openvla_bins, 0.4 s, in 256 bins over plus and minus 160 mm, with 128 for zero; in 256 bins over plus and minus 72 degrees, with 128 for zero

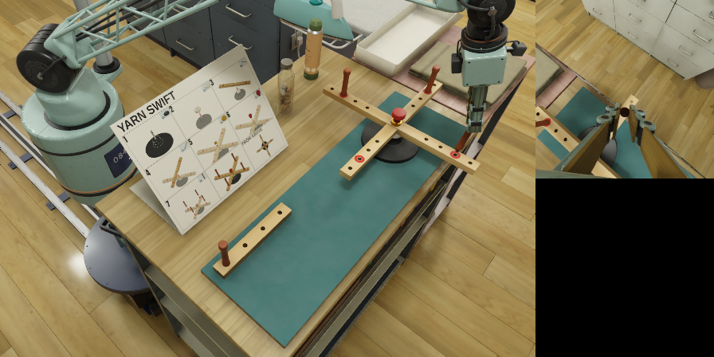R 532 -149 1081, 28 62 73, -21 78 -59, 19. Base. Camera 995, 0 -62 -79

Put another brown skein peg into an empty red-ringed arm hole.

128 129 129 128 128 128 15 128 128 128
